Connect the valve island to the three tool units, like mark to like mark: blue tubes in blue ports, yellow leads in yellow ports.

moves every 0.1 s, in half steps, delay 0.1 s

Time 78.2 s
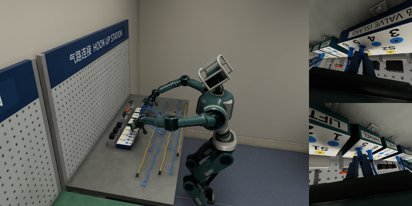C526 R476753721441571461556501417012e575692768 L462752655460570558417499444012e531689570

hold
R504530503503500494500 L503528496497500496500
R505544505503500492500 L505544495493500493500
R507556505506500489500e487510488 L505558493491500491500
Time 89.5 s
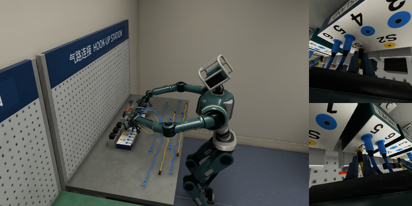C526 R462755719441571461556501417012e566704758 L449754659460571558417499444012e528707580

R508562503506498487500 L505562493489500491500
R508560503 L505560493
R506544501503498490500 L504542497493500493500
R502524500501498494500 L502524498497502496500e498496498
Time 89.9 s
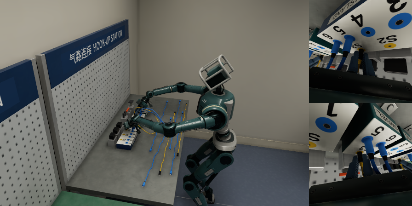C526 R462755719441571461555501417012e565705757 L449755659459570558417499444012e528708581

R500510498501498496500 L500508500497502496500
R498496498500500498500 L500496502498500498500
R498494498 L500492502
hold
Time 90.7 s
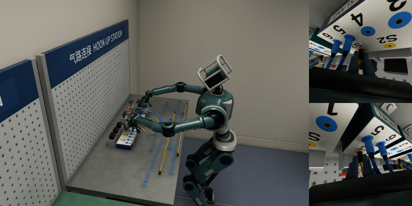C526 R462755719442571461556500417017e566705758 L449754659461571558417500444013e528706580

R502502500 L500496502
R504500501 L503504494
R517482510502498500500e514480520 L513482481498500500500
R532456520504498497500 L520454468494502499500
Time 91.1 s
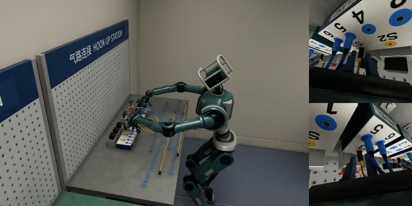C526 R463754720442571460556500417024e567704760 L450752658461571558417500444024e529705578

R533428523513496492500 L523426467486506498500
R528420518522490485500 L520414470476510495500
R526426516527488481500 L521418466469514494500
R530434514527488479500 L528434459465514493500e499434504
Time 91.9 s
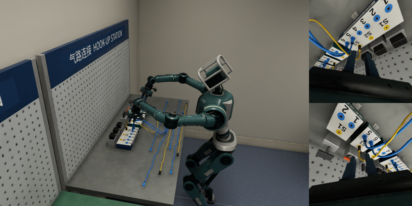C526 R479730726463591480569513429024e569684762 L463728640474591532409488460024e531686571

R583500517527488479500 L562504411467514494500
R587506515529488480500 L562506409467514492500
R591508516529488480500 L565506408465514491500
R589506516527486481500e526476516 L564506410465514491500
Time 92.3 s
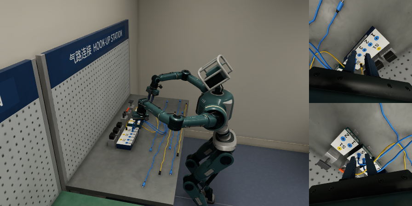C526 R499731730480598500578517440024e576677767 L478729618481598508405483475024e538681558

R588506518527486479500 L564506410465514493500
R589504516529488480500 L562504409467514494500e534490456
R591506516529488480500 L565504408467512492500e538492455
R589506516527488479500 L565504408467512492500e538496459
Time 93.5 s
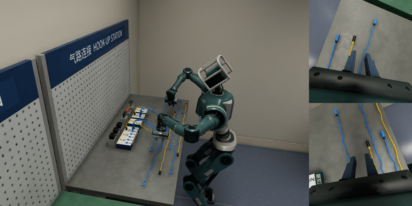C526 R548749740511580559597506475024e577676767 L513746566487580441401495515024e558687535

R533566508524488485500 L523574467474510495500
R524548505518492488500 L515556476482508498500e487510510
R512526502509496493500 L508530487490504499500e491506507
R504510503 L503510496e498500500
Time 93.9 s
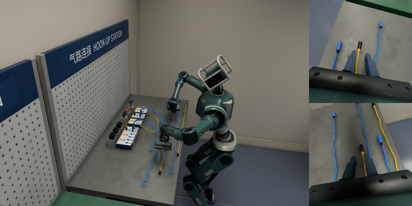C526 R553759741513571569598500481024e571682763 L517758561485571431402500521024e556690536

hold
hold
R505514521500502500497 L495514479
R508528543 L491526459
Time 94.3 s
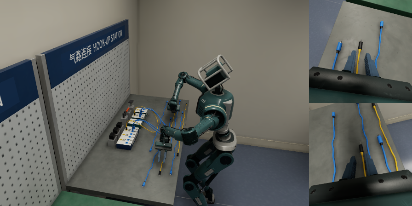C526 R554761743513571570598500481023e571683764 L516759559485571431402500521024e556691536

R511538552 L492536451500498500500
R510540546 L494540455500498500500
R506538531 L494538469
R502532514 L496530485
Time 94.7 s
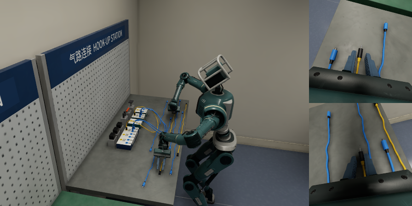C526 R555769752514571569598500480021e576687768 L515767550486571431402500520024e560693533

R501518504 L499518496
hold
R500508502
R500508502498500498479 L500502502500500500476
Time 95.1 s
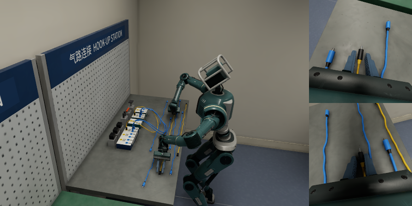C526 R556770752513570570598501480021e575688768 L515769549486571431402500520024e559694533

hold
hold
R502508502498500500500
hold
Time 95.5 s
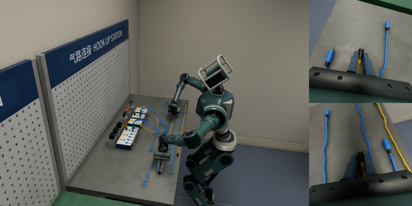C526 R555770752514570570598501480020e575688768 L514769549485570431402499520012e559694533

hold
hold
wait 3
R499480496490504503500 L497472508510496499500
R491448491481508510500e537462523 L492442515520492503500
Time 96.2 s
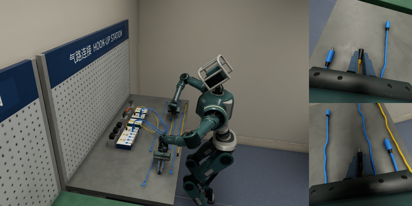C526 R555770753513570570598501481012e575688768 L514769549485570431402499520012e559694533

R480418483476512515500e551446529 L487416524528488506500
R475408477474512517500 L482410530531486506500
R465412473471512518500 L475414539533486506500
R456422470471514520500 L470422546533486506500
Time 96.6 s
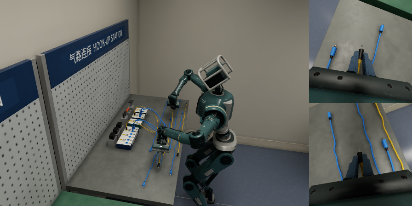C526 R550753749509584554596508472012e588677775 L511751555488584446401492510012e566690529

R446436465471514520500 L461436555533486506500
R437448459471514518500 L454450563533486506500
R427460456471514518500 L449464570533486508500
R420470451471512520500e478488483 L444472575535486509500
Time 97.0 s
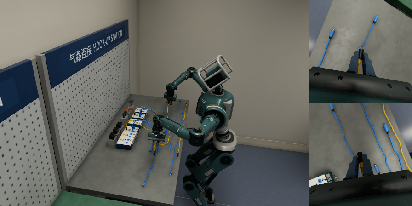C526 R538739741501594534590513460012e588674774 L503738567488594468401487497012e561686533

R416480449471512520500e472492480 L441480579535488509500
R410484446471514520500e467498477 L437484583533488508500
R409486444471514520500 L437486584533486506500
R408484446471512522500 L436484586535486507500e461488537
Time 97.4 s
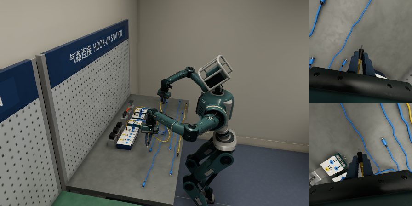C526 R520735730490599514584516448012e581673769 L490733585485598491403484484012e552683540

R410484446471512522500 L437484584535486509500
R410484446471514520500 L437482584533486508500
R408484446471514520500 L437484584533486508500
R406484445471512520500 L435484584533486508500
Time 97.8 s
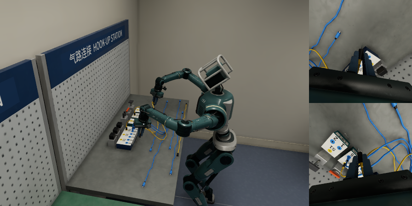C526 R503731719478597496577515438012e575675765 L478730601481597512405485471012e546682547

R408482446471512522500e464514467 L435482584535486509500
R408482446471514522500e466514465 L437482584535486509500e471506541
R408486448473514521500e466520463 L437486583535486509500
R410494448473512521500e465526461 L437492581533486508500
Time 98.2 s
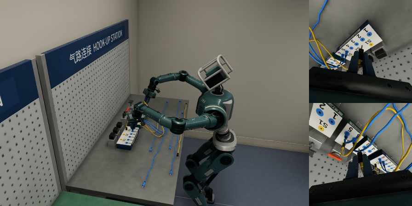C526 R480726706461589477567510426012e565679756 L462725622472589536410490457012e537684558

R412514450471512520500 L438514577533488508500
R419538453473512521500 L442536573531488508500
R436568463478512517500 L454568559527488508500
R451586473482508514500 L468586542522492505500
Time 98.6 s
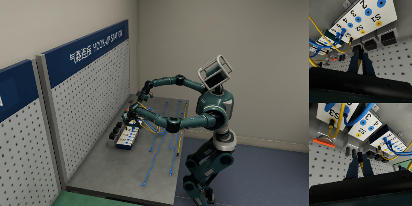C526 R464729697448578465560504420012e560686749 L451728636465578552415496448012e532690566

R472584484489504509500 L481582524514496504500
R487568492495502505500e497534490 L491566511506496503500e499530508
R498538498e499512496 L499536504
Re500506500 L502512498500500500500
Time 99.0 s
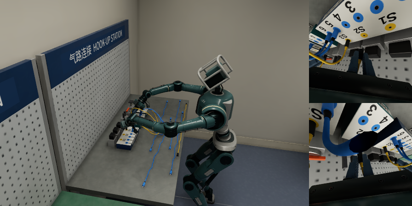C526 R457745693441571460556500417012e557698745 L446744643461571559417500444012e531700570

R502502500
hold
hold
R500500500 L500500500
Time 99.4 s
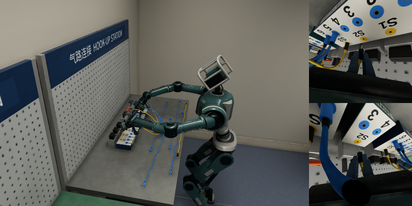C526 R457747693441570460556500417012e557698745 L446746643460571559417500444012e531701570

hold
R500502500 L500502500
R500512500 L500512500
R500524500 L498524500
R500526500 L498524500
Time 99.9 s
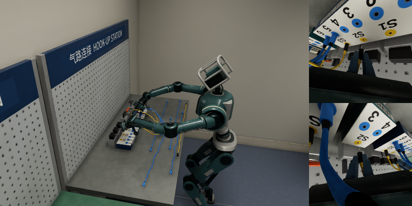C526 R457749693441571460556500417012e557699745 L446748642461571559417500444012e531702570

R500518502 L500516500
R502512500 L500512498
R502510500 L500512498
R500512500500500498500 L500510498
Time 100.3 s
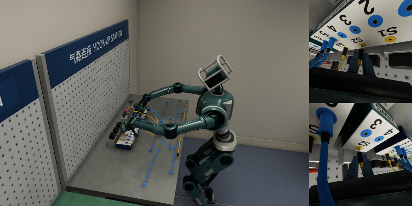C526 R457753693441570460556500417012e557702745 L446751642460571559417500444012e531704571

R500514502 L502514500498500500500
R502526500503500496500 L502526498496500497500
R504544503505500495500 L503544496493500495500
R505556505505500491500 L505554495491500493500
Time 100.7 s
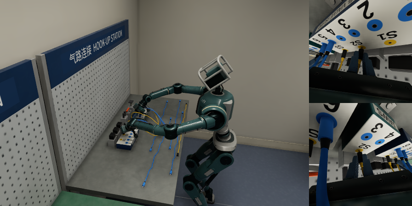C526 R457755693442571461556501417012e557702744 L446753642460571558417499444012e531705571

R507566505506500489500 L505566493491500491500
R507562505 L505562493491502491500
hold
R506546503503500490500 L503546496491502493500
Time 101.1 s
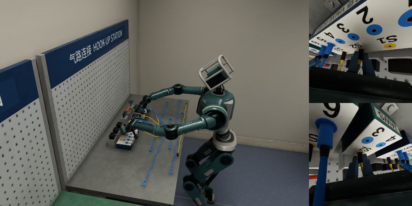C526 R457756693441570461556501417012e556704743 L446755642460571558417499444012e531707572

R502528500503500492500e500498500 L500526498495500495500e500496502
R500512500501498496500e500492500 L500510500499500496500e498492498
R498498498500498498500 L498496502500500498500e500492498
R498494498 L498492502e498490500
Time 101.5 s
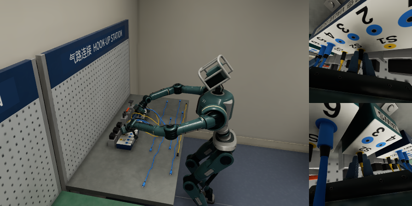C526 R457756693441571461556501417012e557703744 L446755642460571558417500444012e531706571

R498492498498500500500 Le500494500
L500492502
hold
hold
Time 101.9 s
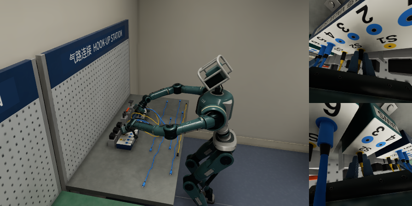C526 R457756693442572461556500417012e556703744 L446755642461572558417500444012e531705571

R500494498499500504512 L500494502502500502512
R498496498
L500496502
R504502503 L503504496
R519480513500500498500 L510488485
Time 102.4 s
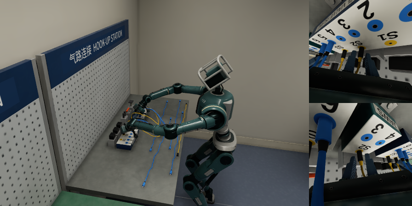C526 R457755693441571461556501417024e556702744 L446753642460571558417500444024e531705571

R531450522503498496500 L518464472496502499500
R533420524511494493500 L520440468488506496500
R531406522518492488500 L518426472480508495500
R543412530524490483500e511428511 L519424478474510495500e498438500
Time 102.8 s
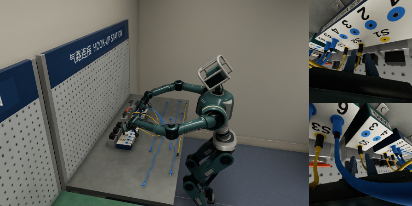C526 R463742697445575463558503419024e560692751 L449744637463574555416498446024e532698566

R561430542527488479500e520432519 L523432481472512494500e497438508
R579456557529486480500e532448534 L536444485471512494500
R590482566527486481500e540462546 L551464482471512494500
R594496571525488481500 L563478480471512492500
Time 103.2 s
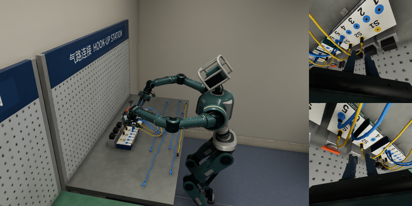C526 R474730705457586474565510425024e564682755 L454732634469584543412491453024e532688566

R596502569525488481500 L572488477471512492500
R596506571525488481500 L580496478471512494500
R598508571525488481500 L585500479471512494500
R596508571524490483500e557488542 L589504479469512492500
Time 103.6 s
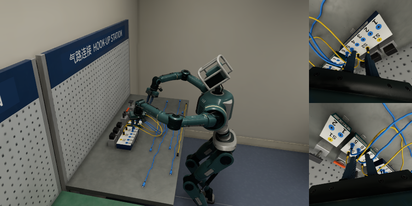C526 R495730720470594487573515433024e575678766 L469729629476593526408486464024e536681561

R596506571524490483500e560486538 L589504479469512492500
R596504571523488481500 L589504479471512494500
R596504571525488481500 L587504479471512494500e511478491
R596504571524488483500 L587502479471512492500e511474493
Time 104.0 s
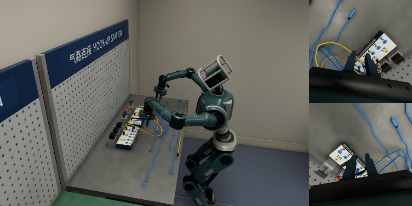C526 R515731735481598503580517442024e588676775 L489730625481598506405483476024e539677557

R596504571524488483500 L587502479471512492500
R596504571525490481500 L587502479471510492500
R596504571525490481500 L587502479471512492500
R596504571522488483500 L587502479471512492500
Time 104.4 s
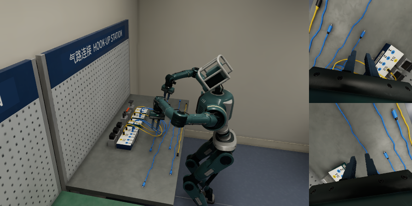C526 R538731752493597522587516453024e606678783 L510730619485598484402483489024e541672557

R596502571522488483500 L587504481471512492500e496482518
R595504573525490481500 L583510481471512494500e493480525
R595506573525488481500 L579518480471512494500e490480533
R594516571525488481500 L573530481471512492500e486476547
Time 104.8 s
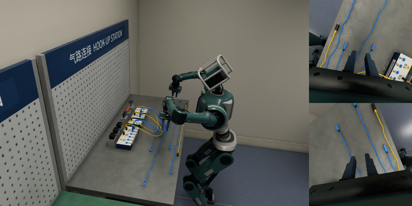C526 R558732768502592539592513463024e623685787 L528732615487592464401486501024e539668562

R590530568527488481500 L567538484471512492500e480482560
R581550563527488481500 L558552485469512494500e469502569
R572566554525488481500 L552564487471510494500e462526576
R559582544522490483500 L544572488472510494500e461542580
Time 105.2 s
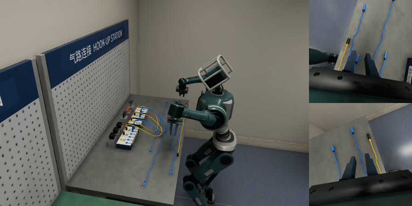C526 R576740782509582556596508474024e639697786 L542742611487582445401492512024e533668576

R548588536522490485500 L538574489474510495500e465552580
R535580529518492488500e508500501 L529564492478510495500
R523560521513494492500e496492503 L521544495484506496500
R513534510 L511524495
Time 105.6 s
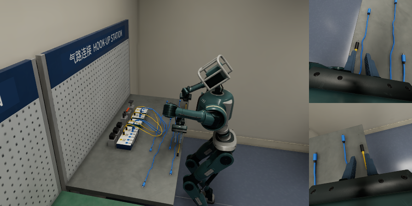C526 R585755789513573567598501480024e643698785 L549755609485573433402498519024e528677588

R504512503502498498500 L504508499
hold
R500500500500500500500
R501502504 L498502498500502500497
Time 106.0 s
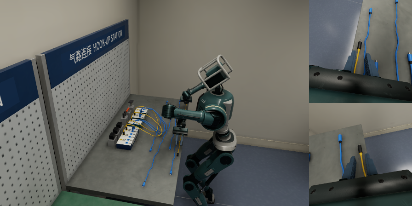C526 R586760790513571570598500482024e642698786 L550758609486571431402500520024e527679591

R503512521 L499514478500500500500
R505526539 L498526457
R508536547 L497536449500496498500
R506540543 L496540455
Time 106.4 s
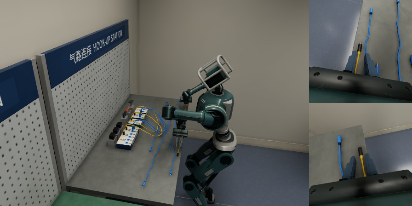C526 R587763796513571569598500481024e644698785 L550762603486571431402500520021e528682585

R504538529 L498538469
R502530514 L498532486
R501518506 L499518494
L500506500
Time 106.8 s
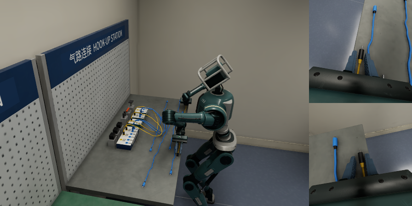C526 R588770801513570570598500481024e644698785 L549769597487571431402500519021e528685582

hold
hold
R502490500
R501468494
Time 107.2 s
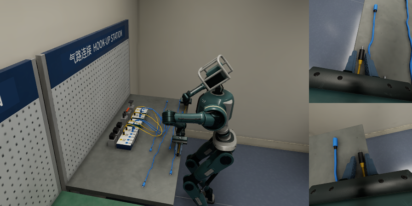C526 R588770801513570570598501482024e644698785 L549770597487571431402500519021e527686583

R493450473
R490448452
R490466450
R493486459
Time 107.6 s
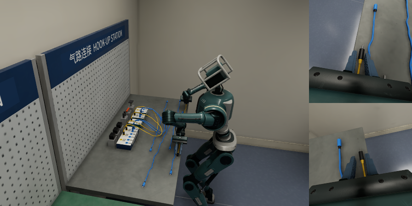C526 R587761796513571570598500482024e645698785 L549770597487571431402500519021e527686583

R495498475
hold
hold
hold
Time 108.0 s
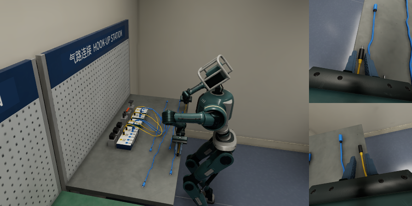C526 R586759790513571570598500482024e641697786 L549770597487571431402500519021e527686583

R505514521
R508530543
R511540552
R510542546
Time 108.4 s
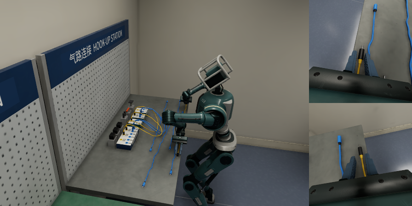C526 R587764796513571569598500481024e644697785 L549770597487571431402500519021e527686583

R506538529
R502530514
R499518504
hold
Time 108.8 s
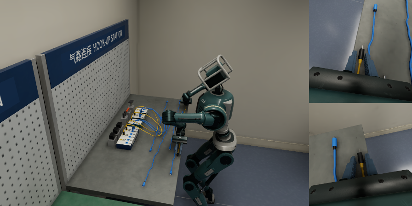C526 R588770801513570570598500481024e643697785 L549770597487571431402500519021e527686583

hold
R500492500
R499470494
R493450475
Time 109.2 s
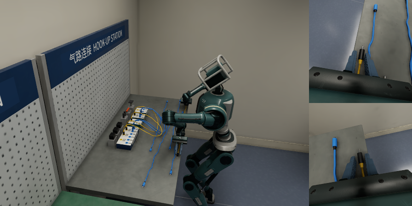C526 R588769801513570570598500482024e644697785 L549770597487571430402500519021e527686583

R490448452
R490466450
R491486459
R495498477
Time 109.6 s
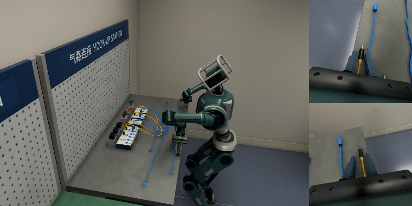C526 R587760793513571570598500482024e644697785 L549770597487571431402500519021e527686583

R499500492
hold
hold
R503514521
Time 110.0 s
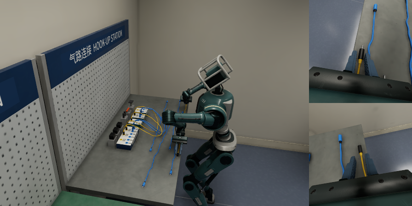C526 R586759790513571570598500482024e641697786 L549770597487571431402500519021e527686583

R507530541
R510540550
R508542545
R506538531
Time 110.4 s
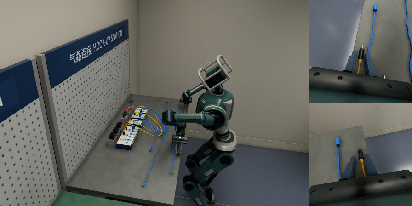C526 R587766798513571569598500481024e644697785 L549770597487571431402500519021e527686583

R502530514
R499518504
hold
R500514502498500500500
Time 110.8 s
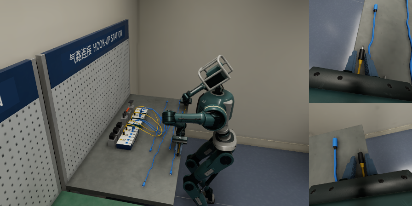C526 R588770801513570570598501481024e643697785 L549770597487571431402500519021e527686583

hold
hold
R500512502
R500508502496500499476 L500500502500500500479
hold
